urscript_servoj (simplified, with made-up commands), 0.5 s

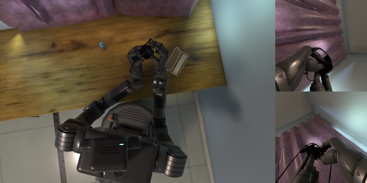R joints 12 -8 -13 106 153 -23 -85, 485 -23 402, 43 79 43, 44 -60 67, 0, tips 16 42 122, 22 57 125, 6 56 124, -10 43 56, -22 42 51. L joints 20 0 -41 100 51 49 32, 457 -3 412, 43 -54 72, -42 -83 -37, 0, tips 13 -36 126, 25 -48 125, 7 -51 128, -10 -43 56, -22 -42 51. Torso joints 312. Base. Camera 186 -44 1313, 9 3 -100, 23 -97 -1
right: servoj([0.2098, -0.1331, -0.2324, 1.8476, 2.6739, -0.3942, -1.4915])
right: rq_move(255)
right: set_thumb([0.016, 0.042, 0.122])
right: set_index([0.022, 0.057, 0.125])
right: set_middle([0.006, 0.056, 0.124])
right: set_ring([-0.010, 0.043, 0.056])
right: set_little([-0.022, 0.042, 0.051])
left: servoj([0.3436, 0.0033, -0.7159, 1.7384, 0.8939, 0.8511, 0.5528])
left: rq_move(255)
left: set_thumb([0.013, -0.036, 0.126])
left: set_index([0.025, -0.048, 0.125])
left: set_middle([0.007, -0.051, 0.128])
left: set_ring([-0.010, -0.043, 0.056])
left: set_little([-0.022, -0.042, 0.051])
set_torso([0.312])
set_base([0.000, 0.000, 0.0000])

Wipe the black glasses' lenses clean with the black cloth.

right: set_thumb([0.017, 0.057, 0.116])
right: set_index([0.022, 0.048, 0.122])
right: set_middle([0.006, 0.049, 0.121])
right: set_ring([-0.011, 0.042, 0.056])
left: servoj([0.3366, -0.0148, -0.7292, 1.7197, 0.8742, 0.8677, 0.5401])
left: set_thumb([0.015, -0.054, 0.121])
left: set_index([0.021, -0.041, 0.123])
left: set_middle([0.005, -0.041, 0.123])
set_base([0.000, 0.000, 0.0001])
